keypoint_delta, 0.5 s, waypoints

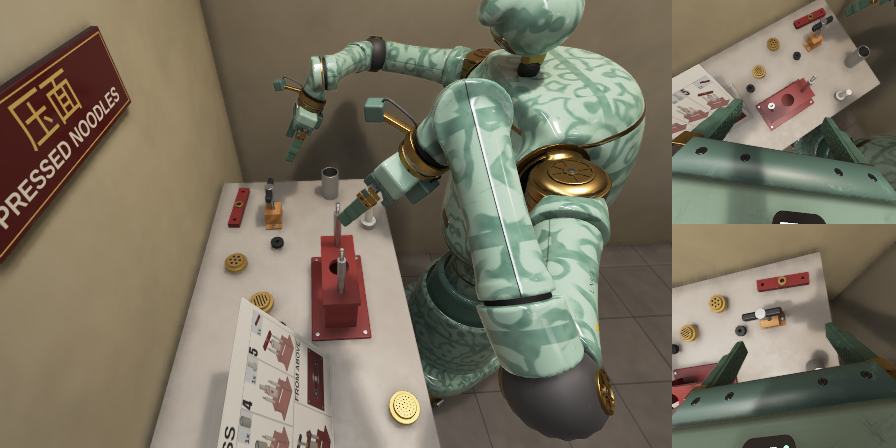R -122 502 795, -46 89 -5, -9 0 100, 110. L 56 356 405, -43 85 31, 65 5 76, 110. Base. Camera 734, 0 71 70, 100 0 0

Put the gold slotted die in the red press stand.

R500500500 L500500501 B507519528
